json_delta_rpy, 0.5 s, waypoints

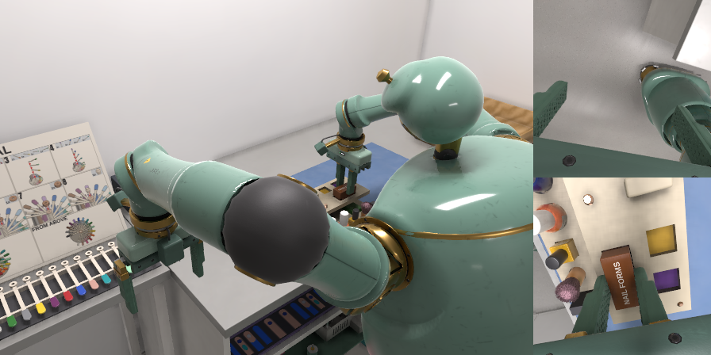R 450 -159 100, 1 0 -100, 100 -6 1, 26. L 328 437 217, 0 0 -100, 0 -100 0, 110. Base. Camera -184 672 745, 64 -56 -52, -66 -75 0

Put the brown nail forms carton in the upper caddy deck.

{"right": {"position": {"x": 0.3, "y": -1.0, "z": -12.0}, "rotation": {"roll": 0.0, "pitch": 0.0, "yaw": 0.5}, "grip": 0.00}, "left": {"position": {"x": 0.1, "y": 0.1, "z": -0.1}}, "base": {"forward": 0.2, "left": 0.0, "turn_left": 0.0}}
